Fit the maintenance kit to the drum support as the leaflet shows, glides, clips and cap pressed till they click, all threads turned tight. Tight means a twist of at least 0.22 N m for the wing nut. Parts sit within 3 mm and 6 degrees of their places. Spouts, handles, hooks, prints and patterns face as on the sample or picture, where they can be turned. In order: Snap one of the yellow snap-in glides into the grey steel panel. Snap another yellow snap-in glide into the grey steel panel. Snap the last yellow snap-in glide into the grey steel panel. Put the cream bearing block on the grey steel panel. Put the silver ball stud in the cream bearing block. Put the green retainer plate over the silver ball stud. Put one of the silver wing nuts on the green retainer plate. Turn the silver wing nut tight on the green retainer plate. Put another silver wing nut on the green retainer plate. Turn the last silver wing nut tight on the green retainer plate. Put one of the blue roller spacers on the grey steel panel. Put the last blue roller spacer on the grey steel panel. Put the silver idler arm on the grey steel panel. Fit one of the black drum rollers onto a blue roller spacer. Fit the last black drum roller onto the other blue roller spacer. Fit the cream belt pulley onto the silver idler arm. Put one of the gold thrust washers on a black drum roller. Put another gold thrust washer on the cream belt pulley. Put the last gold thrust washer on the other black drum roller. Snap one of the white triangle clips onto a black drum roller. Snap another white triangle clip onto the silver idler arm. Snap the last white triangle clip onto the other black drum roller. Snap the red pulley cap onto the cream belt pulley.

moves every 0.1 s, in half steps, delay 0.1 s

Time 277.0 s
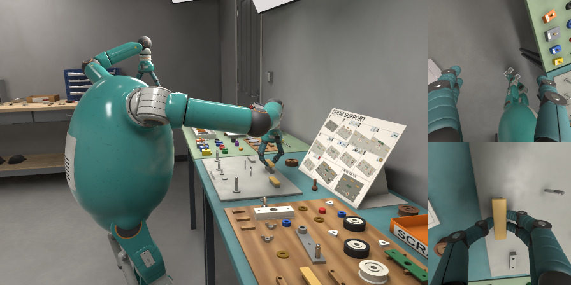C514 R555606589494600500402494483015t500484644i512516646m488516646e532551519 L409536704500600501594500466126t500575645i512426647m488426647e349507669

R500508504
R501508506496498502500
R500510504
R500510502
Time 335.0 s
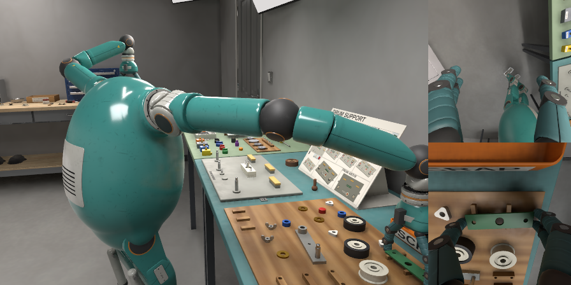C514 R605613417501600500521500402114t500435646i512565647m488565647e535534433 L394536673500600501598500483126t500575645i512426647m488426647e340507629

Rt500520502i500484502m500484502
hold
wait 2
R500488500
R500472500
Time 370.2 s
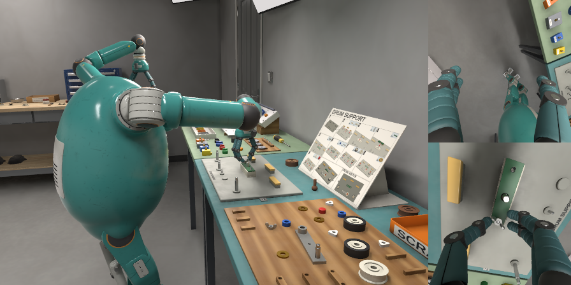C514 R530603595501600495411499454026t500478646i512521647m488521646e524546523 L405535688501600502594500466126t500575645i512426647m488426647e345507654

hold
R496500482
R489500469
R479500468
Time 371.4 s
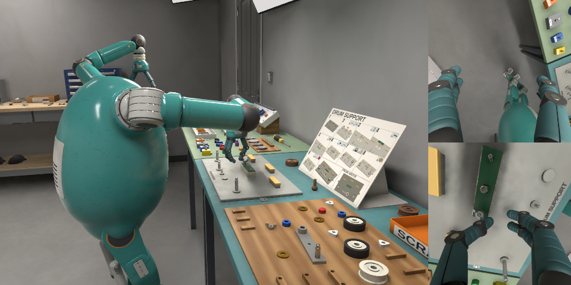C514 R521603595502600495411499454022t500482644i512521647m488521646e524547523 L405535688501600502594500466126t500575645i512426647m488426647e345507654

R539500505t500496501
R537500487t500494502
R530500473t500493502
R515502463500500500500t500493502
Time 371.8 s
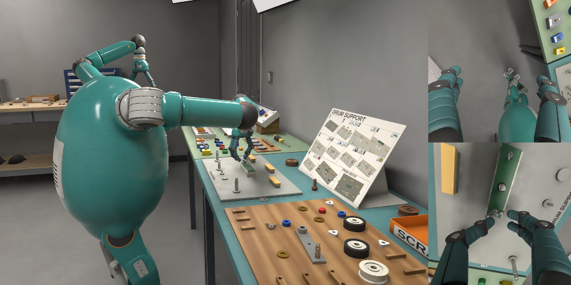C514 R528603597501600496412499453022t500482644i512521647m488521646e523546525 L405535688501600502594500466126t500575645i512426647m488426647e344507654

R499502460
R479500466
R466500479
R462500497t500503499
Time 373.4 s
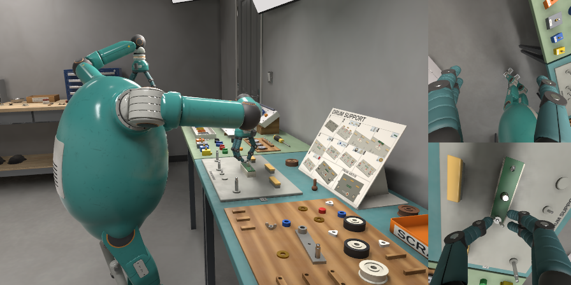C514 R530602594501600497412499453026t500478646i512521647m488521646e525546521 L405535689501600502594500466126t500575645i512426647m488426647e344507654

R466502479500500500500
R462502497t500503500
R465498515t500505499
R475500530t500506499
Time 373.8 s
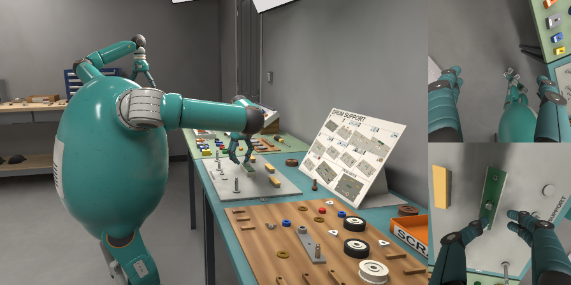C514 R524603589502600497412500453032t500472646i512521647m488521646e526548516 L405535688501600502594500466126t500575645i512426647m488426647e345507654

R485500539t500507499
R503498540t500505499
R519498534502500500500
R534500519502500500500
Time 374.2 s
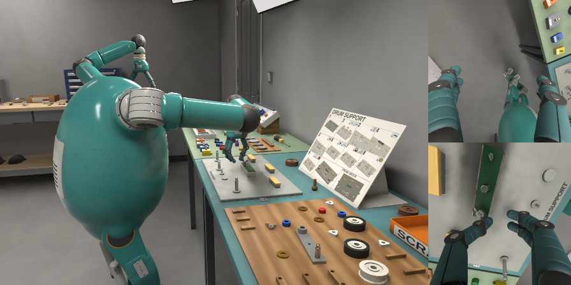C514 R521603595501600496412499453023t500481645i512521647m488521646e524548523 L405535688501600502594500466126t500575645i512426647m488426647e345507654

R540500503t500497501
R535500485t500495502
R528500472t500493502
R513502461t500493502 L500500500
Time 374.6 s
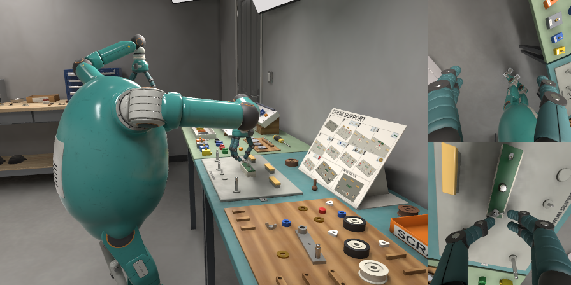C514 R528602597501600497412500453021t500483644i512521647m488521646e524547524 L405535688501600502594500466126t500575645i512426647m488426647e345507654

R496504458t500493502
R481506467
R468504479
R462502497500500502500
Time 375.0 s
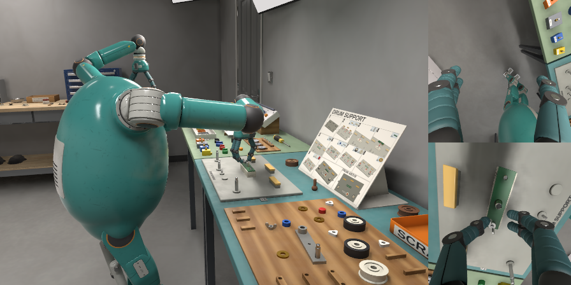C514 R528602590502600498412501453030t500473647i512521647m488521646e526547517 L405535688501600502594500466126t500575645i512426647m488426647e345507654

R463502513t500504499
R474502528t500505499
R487502537t500506498
R503500540t500505499
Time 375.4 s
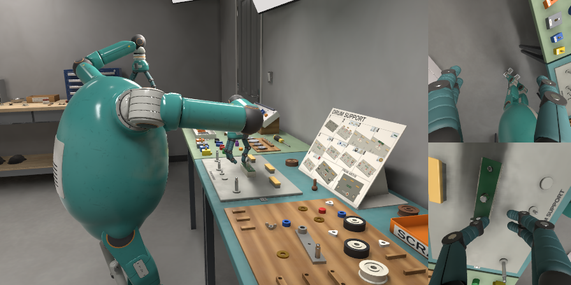C514 R522603592501600498411500454029t500475646i512521647m488521646e526548519 L405535688501600502594500466126t500575645i512426647m488426647e345507654

R517500535
R534500517
R538500501t500497501
R533500483t500495501
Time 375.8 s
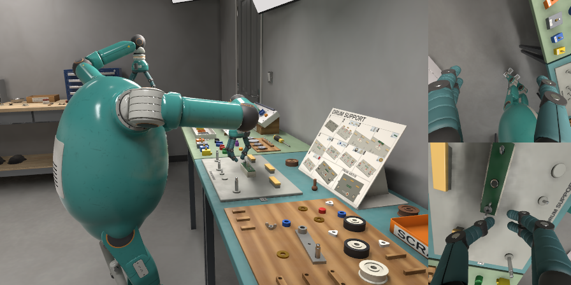C514 R525603598501600497412499453021t500483644i512521647m488521646e523547525 L405535689501600502594500466126t500575645i512426647m488426647e344507654

R524500474t500494501
R514502477t500494502
Rt500494502
hold
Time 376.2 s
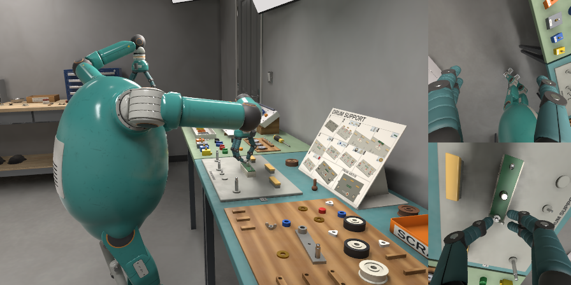C514 R529602595501600498412500453025t500479645i512521647m488521646e525547521 L405535688501600502594500466126t500575645i512426647m488426647e344507654

R502504496500500500500
hold
R500502498
R498502500500496500500t500501500i500496500m500497501
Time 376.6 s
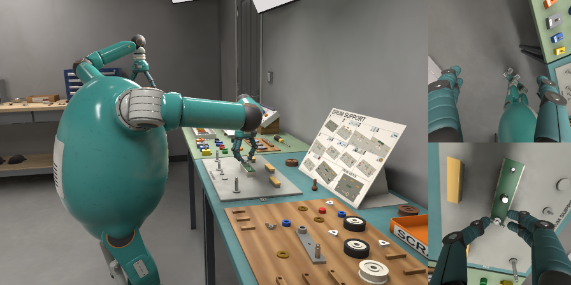C514 R530602594501600498412500453029t500475646i512521647m488521646e525547520 L405535689501600502594500466126t500575645i512426647m488426647e345507654

R500502502498474500500t500502499m500496500
R500504504496452502500m500496500
R500504504496440502500t500508498i500497499m500497499
R502502504496438502500t500509498i500496499m500497499
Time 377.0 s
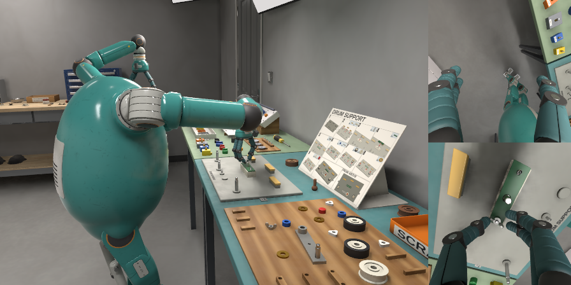C514 R530603594501600497422499438025t500476646i512517647m488518647e525546521 L405535688501600502594500466126t500575645i512426647m488426647e345507654

R502502504496438502500t500509498i500496498m500497499
R502502504496436502500t500501501i500501501m500500501
R502504504496436502500t500506498i500495498m500494498
R500502504498442502500t500515494i500487496m500487496
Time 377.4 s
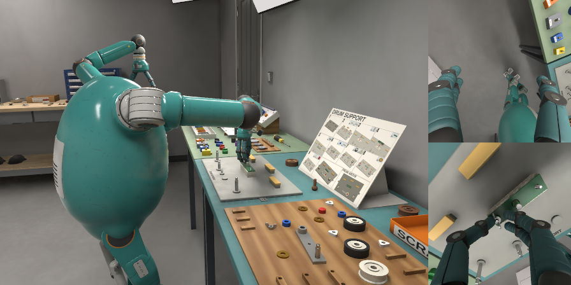C514 R530603595501600495458495409014t500484644i512514646m488516646e524545524 L405535688501600502594500466126t500575645i512426647m488426647e345507654

R500502504498464500500t500528484i500476489m500477489
R500500502500486500500t500499503i500499502m500499502
R500500500500498500500t500494504i500504503m500504503
Rt500510495i500491496m500492497
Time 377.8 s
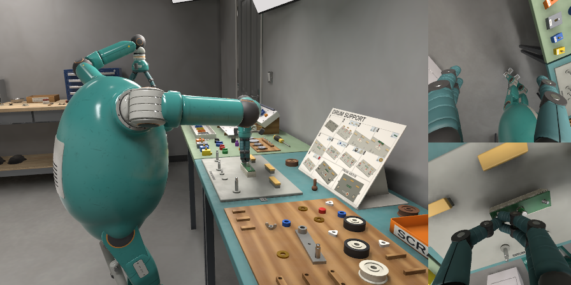C514 R530604596502600494485494401000t500495640i512505643m488506643e524544525 L405535688501600502594500466126t500575645i512426647m488426647e345507654

R500504500t500528481i500475486m500476487
Rt500534474i500470481m500471482
Rt500531476i500473483
hold
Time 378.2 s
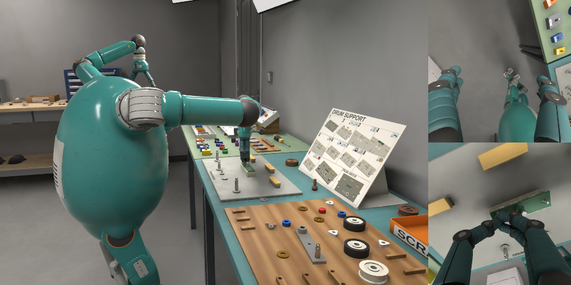C514 R530604596502600494485494401000t500495641i512504644m488505644e524544525 L405535688501600502594500466126t500575645i512426647m488426647e345507654

Ri500474484m500474484
Rt500531475
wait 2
R500502500500546498500
R500502500500590496500
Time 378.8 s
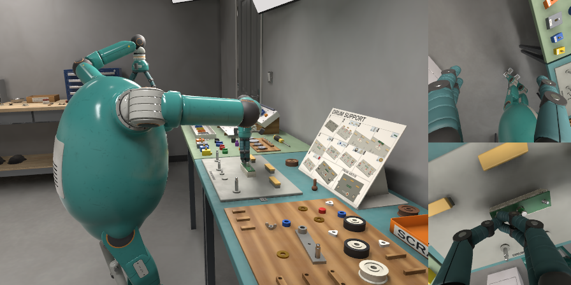C514 R530604596502600494482495402000t500495641i512503644m488505644e524544525 L405535688501600502594500466126t500575645i512426647m488426647e345507654

R502502500501608494500
R502502500501610494500e496516498
R504502500501612494500
R504502500499612494500t500532475m500473483
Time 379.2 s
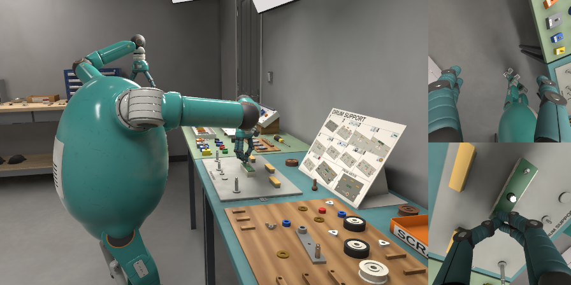C514 R530603596501600495418498443000t500495641i512503643m488505644e524546524 L405535688501600502594500466126t500575645i512426647m488426647e344507654

R506502499499608494500m500472483
R506504497500570496500i500476485
R506504497500528498500m500471482
R506498501500492500500t500516488i500479487m500476485
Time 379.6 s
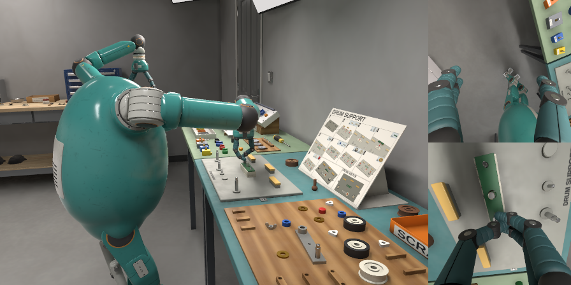C514 R529604596501600495400501498000t500509634i512499641m488502643e523548524 L405535688501600502594500466126t500575645i512426647m488426647e344507654

R506498501m500476486
Rt500513490i500481489m500478487
Rt500512491i500482491m500480489
Rt500512493i500482492m500480490
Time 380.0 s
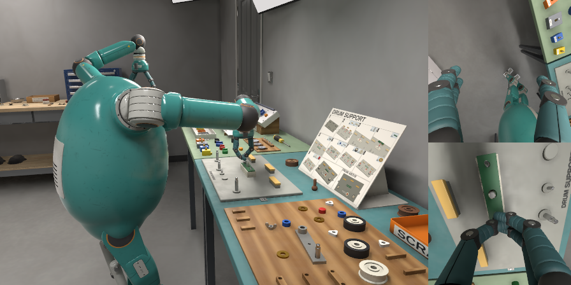C514 R528603596501600495400501493000t500508636i512498641m488501643e523548524 L405535688501600502594500466126t500575645i512426647m488426647e345507654

Rt500510496i500485494m500483493
Rt500506498i500489496m500487495
Rt500502500i500492498m500491497
R502502500500500500500t500497502i500497500m500495499 L498492498502500498500
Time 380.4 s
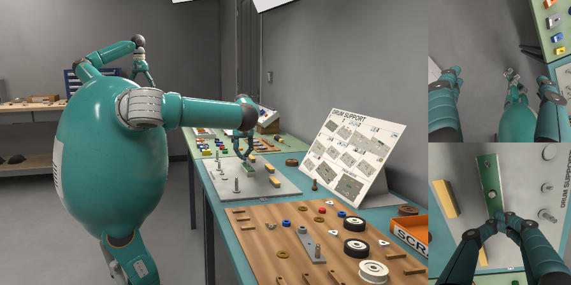C514 R528603596501600495400501493000t500507638i512498644m488500644e523547525 L405535688501600502594500466126t500575645i512426647m488426647e344507654

Rt500491505i500501502m500500502
Ri500503502m500501501
Rt500492504m500501501
R500500500500500500500 L498490498500500498500
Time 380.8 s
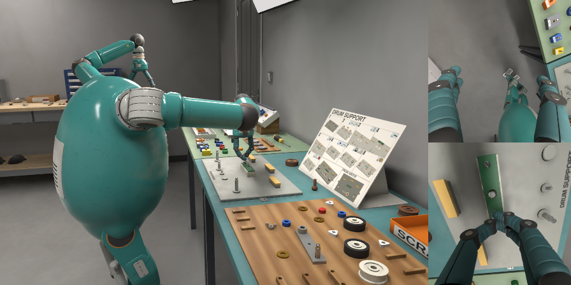C514 R528602596501600495400501493000t500504640i512497644m488501646e523547525 L405534688502600502594499466126t500575645i512426647m488426647e344507653

Rt500493503
R502500500i500504503
Ri500505503
Rt500493503i500504502m500501501
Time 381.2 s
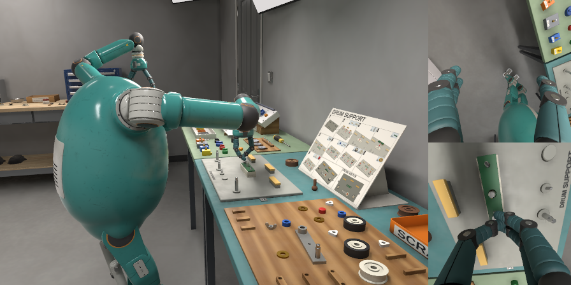C514 R528602596501600495400501492000t500503639i512498646m488501646e523547524 L404533688503600502594498466126t500575645i512426647m488426647e344507653

Rt500487504i500509503m500507502
Rt500478504i500519503m500517502
Rt500473504i500525503m500522502
Rt500475505m500521503
Ri500512501m500511501
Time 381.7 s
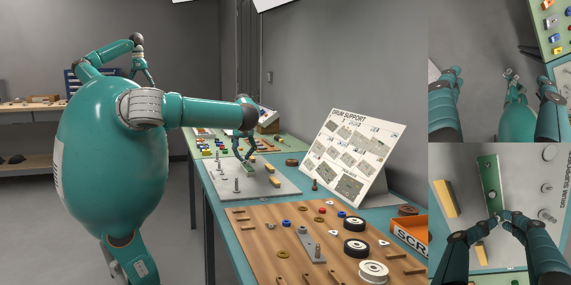C514 R529602596501600495400501493015t500483642i512515648m488516648e523547524 L404533688503600502594498466126t500575645i512426647m488426647e344507653

Rt500497501i500504500m500503499
Ri500500499
Rt500502501i500499499m500499499
Ri500499499m500499499
Rt500502501i500499499
Rm500499499
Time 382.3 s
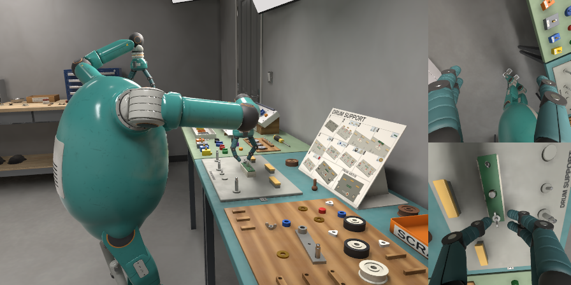C514 R528602596501600495400501493026t500478644i512521647m488521647e523547524 L404533688503600502594498466126t500575645i512426647m488426647e344507653

Ri500499500m500499500
Ri500499500m500499500
R500498500
R504486502500502498500
R508472501502502498500t500501501
R506470499
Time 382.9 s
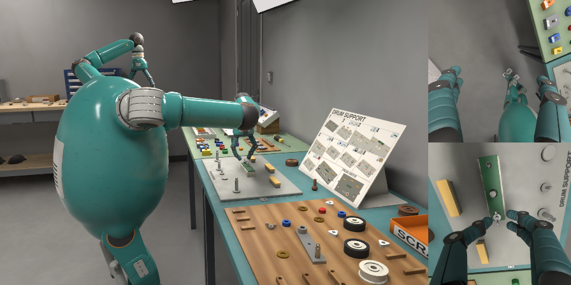C514 R529600596502600495400501493024t500479645i512520647m488520647e523547525 L404533688503600502594498466126t500575645i512426647m488426647e344507653

R502476498
R500486500i500499499
hold
hold
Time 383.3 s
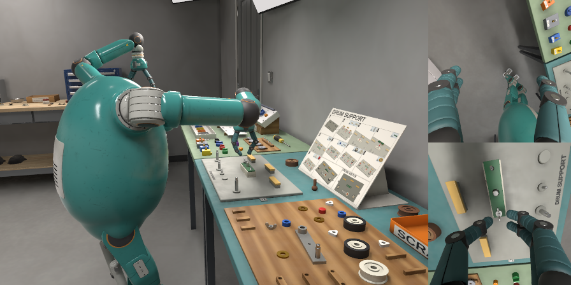C514 R529596596502600495400502493023t500480646i512519647m488520647e524544524 L404533688503600502594498466126t500575645i512426647m488426647e344507653

R500500500498458502500
R500500500498414504500
R500500500498394504500
R500502500498394504500
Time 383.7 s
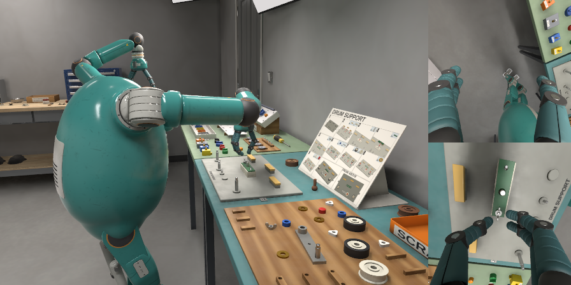C514 R529596596502600495411499455022t500480646i512519646m488520647e524543524 L404533688503600502594498466126t500575645i512426647m488426647e344507653

R500500500498394504500
R500500500498394504500
R500500500498394504500
R500500500499394506500
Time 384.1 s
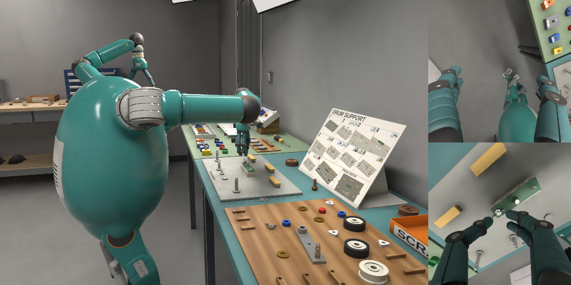C514 R529596596502600495469496405022t500480646i512519646m488520647e524541524 L404533688503600502594498466126t500575645i512426647m488426647e344507653

R500500500499394506500
R500500500498394504500
R500500500498394504500
R500500500498394504500
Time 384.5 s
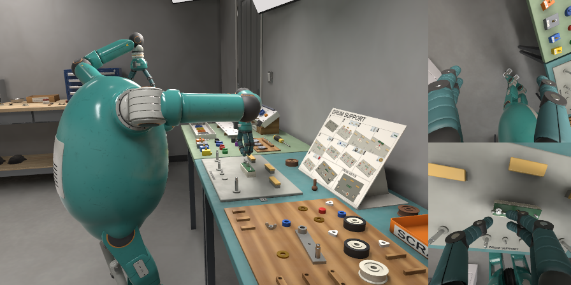C514 R529596596502600495546495411022t500480646i512519646m488520647e524539524 L404533688503600502594498466126t500575645i512426647m488426647e344507653

R502500500498394504500
R500500500498394504500
R500500500499394506500
R500500500499402506500
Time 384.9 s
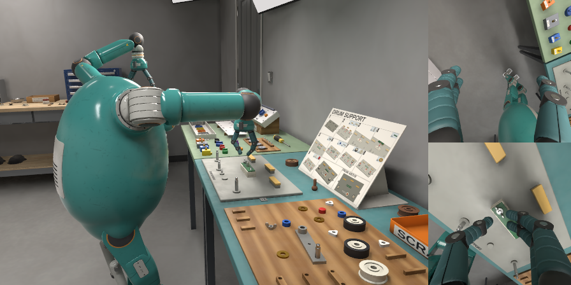C514 R529596596502600495595497470022t500480646i512519646m488520647e525538524 L404533688503600502594498466126t500575645i512426647m488426647e344507653

R500500500498438502500
hold
R500500500500496500500
hold
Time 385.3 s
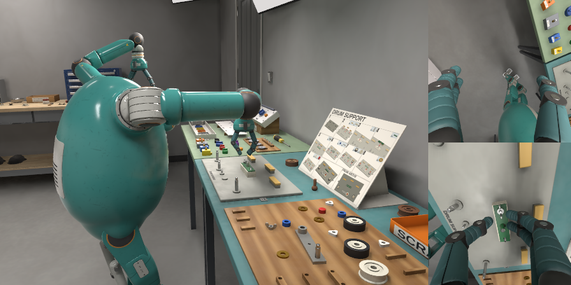C514 R529596596502600495600498506022t500480646i512519646m488520647e524537524 L404533688503600502594498466126t500575645i512426647m488426647e344507653

hold
hold
R502516502506490501500
R504530502510480501500
R502526500506484501500
